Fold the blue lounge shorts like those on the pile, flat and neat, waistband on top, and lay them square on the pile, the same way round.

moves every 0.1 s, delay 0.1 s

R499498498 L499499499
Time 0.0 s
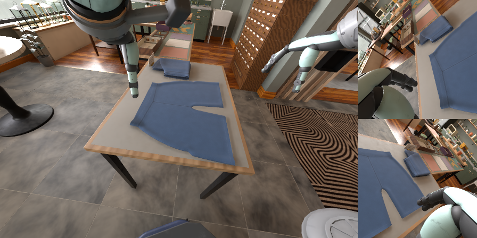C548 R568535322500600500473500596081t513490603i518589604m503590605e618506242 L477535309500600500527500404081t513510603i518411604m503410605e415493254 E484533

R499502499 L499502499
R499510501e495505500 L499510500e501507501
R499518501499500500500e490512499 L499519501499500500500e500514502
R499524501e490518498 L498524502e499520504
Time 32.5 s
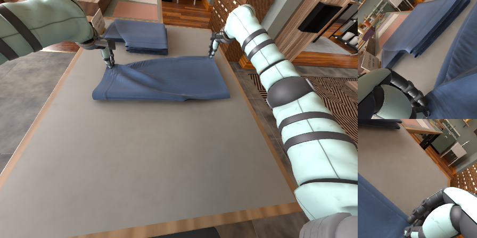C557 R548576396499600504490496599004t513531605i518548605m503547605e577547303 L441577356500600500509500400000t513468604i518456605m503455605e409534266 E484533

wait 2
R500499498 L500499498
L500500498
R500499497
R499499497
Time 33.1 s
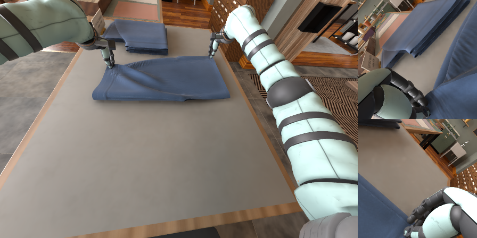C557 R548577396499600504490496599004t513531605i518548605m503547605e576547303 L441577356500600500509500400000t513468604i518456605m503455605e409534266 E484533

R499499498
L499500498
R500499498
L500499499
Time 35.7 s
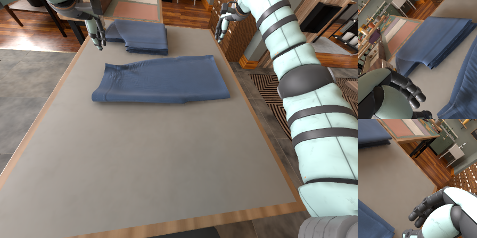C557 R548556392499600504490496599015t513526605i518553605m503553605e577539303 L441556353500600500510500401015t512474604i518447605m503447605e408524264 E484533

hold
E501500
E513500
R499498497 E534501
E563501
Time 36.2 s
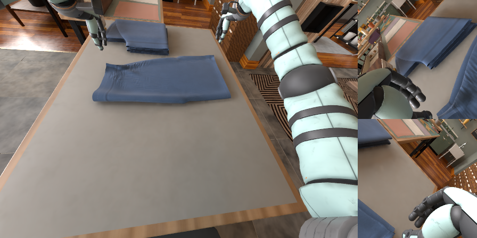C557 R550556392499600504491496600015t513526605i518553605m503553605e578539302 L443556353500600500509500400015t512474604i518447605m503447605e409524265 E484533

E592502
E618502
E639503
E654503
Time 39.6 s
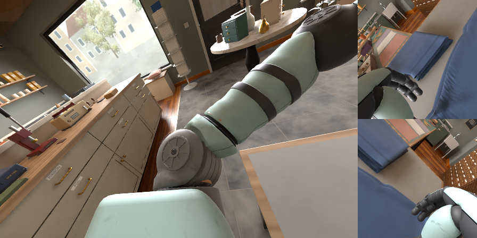C533 R620559177502600499598498479040t512513605i518566605m503566606e552543128 L623559249500600501402500520043t513488604i518433605m503433605e549528308 E586535

R479494521500503501500t501493500i500507500m501507500 L493495492499503500500t500505500i500495500m500495500
R479494520t500498500i500501500m500502500 L493495493500503500500t500502500i500498500m501498500
R480495518500502501500t500494500i500505500m500506500 L493495494t500505500i500495500m501495500
R482495516t500498500i500502500m500502500 L493495494500502500500t500501500i500499500m500499500
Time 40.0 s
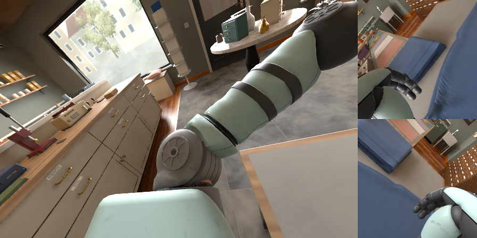C533 R609557187501600499597499475050t513508605i518571605m504571606e553537130 L619557245500600500403500524051t512492604i518429605m503429605e549527307 E586535

R485495514501501501500t500495500i500505500m500505500 L495496495t500504500i500496500m500496500
R488496511501501501500 L496497496500501500500
R493498506
R497498502 L498498500
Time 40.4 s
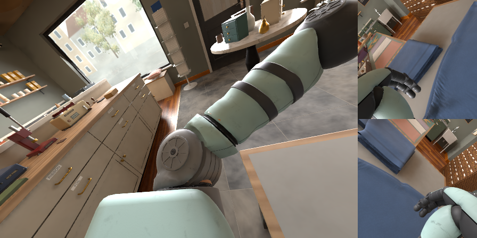C533 R604556192500600500596500473058t513504605i518575606m504575606e554534132 L618556243500600500403500526057t512495604i518426605m503425605e549526307 E586535

hold
hold
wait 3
R500499500
hold
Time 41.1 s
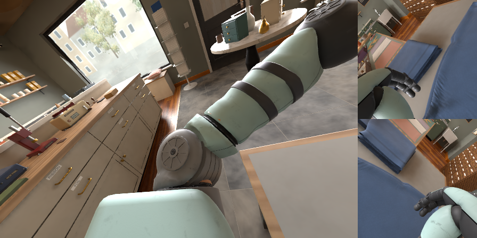C533 R604556193500600500596500473060t513503605i518576606m504576606e554534132 L618556243500600500403500526059t512496604i518425605m504425605e549526307 E586535

R499498500
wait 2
E493499
E476498
E449496
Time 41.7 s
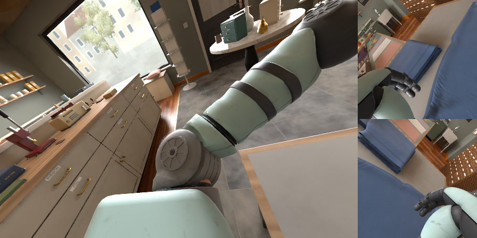C533 R605556194500600500597500475060t513503605i518576606m504576606e556534133 L618556245500600500403500525059t512496604i518425605m504425605e548526308 E585535

E418493
E390490
E367488
E350487
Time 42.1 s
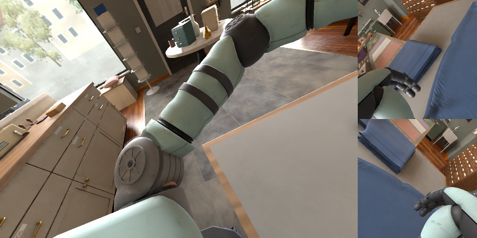C540 R610553238500600500599500515060t513503605i518576606m504576606e589531163 L603554290500600500401500485059t512496604i518425605m504425605e514523320 E564533

E342486
E341486
E350487
E366488
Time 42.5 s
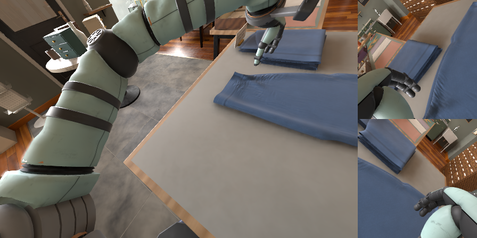C552 R579550306500600500567500574060t513503605i518576606m504576606e610528234 L540550341500600500433500426059t512496604i518425605m504425605e452520309 E525530

E390490
E419493
E451496
hold
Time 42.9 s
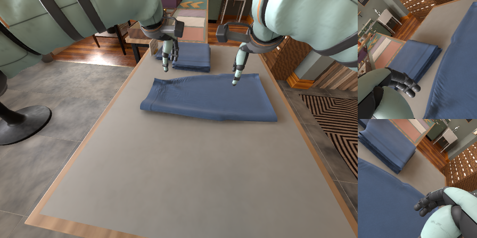C552 R536550332500600500529500596060t513503605i518576606m504576606e595528280 L486551347500600500472500404059t512496604i518425605m504425605e421520280 E497527

hold
hold
hold
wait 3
B498504498
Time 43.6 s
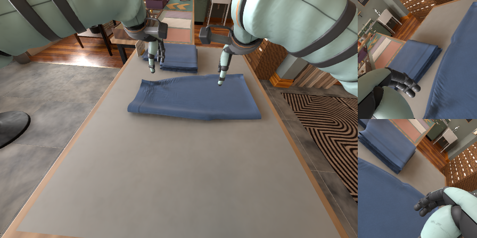C552 R533550333500600500526500597060t513503605i518576606m504576606e593528283 L482551346500600500474500403059t512496604i518425605m504425605e419520277 E495527

B494512493
B489521487
B484530483
B480538479
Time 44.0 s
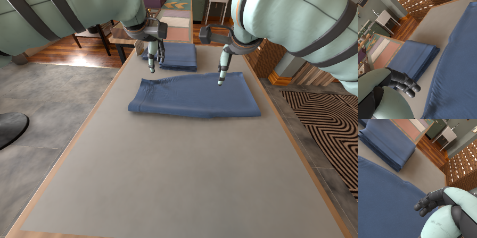C552 R532551332499600499526501597060t513503605i518576606m504576606e592528282 L482551346499600499474499403059t512496604i518425605m504425605e418520276 E495527

B478545474
B475550471
B473554469
B471558467
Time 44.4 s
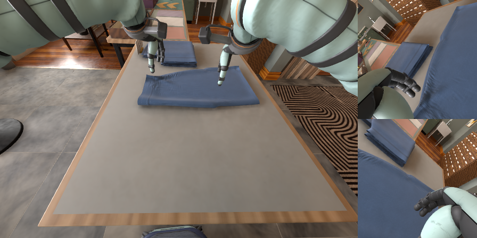C552 R533551333500600500526501597060t513503605i518576606m504576606e593528283 L482551346500600500474500403059t512496604i518425605m504425605e418520277 E495527

B471560466
B471559466
B471557468
B472554469
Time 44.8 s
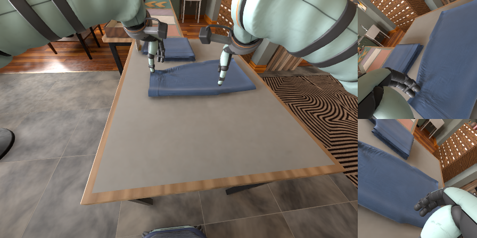C552 R533550333500600500526500597060t513503605i518576606m504576606e594529283 L482550346500600500474500403059t512496604i518425605m504425605e419521278 E495527

B475550471
B478545475
B481538479
B485530483
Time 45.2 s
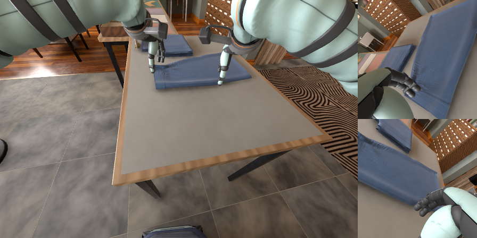C552 R533550333500600500526500597060t513503605i518576606m504576606e594529284 L482551347500600500474500403059t512496604i518425605m504425605e419521278 E495527

B489521487
B494511493
B498505497
B501506496
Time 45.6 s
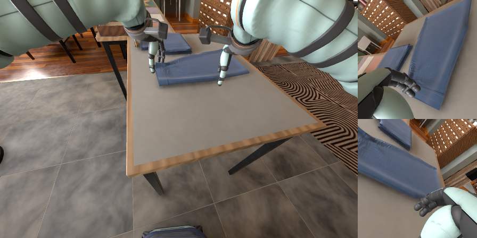C552 R533550333500600500526500597060t513503605i518576606m504576606e594529284 L482551347500600500474500403059t512496604i518425605m504425605e420521278 E495527

B502512492
B503521486
B503529481
B504536476
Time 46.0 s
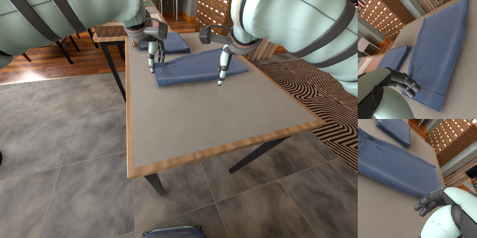C552 R533551333499600499526501597060t513503605i518576606m504576606e592528283 L482551346499600500474499403059t512496604i518425605m504425605e418520277 E495527

B506543472
B507549468
B508554464
B509558461
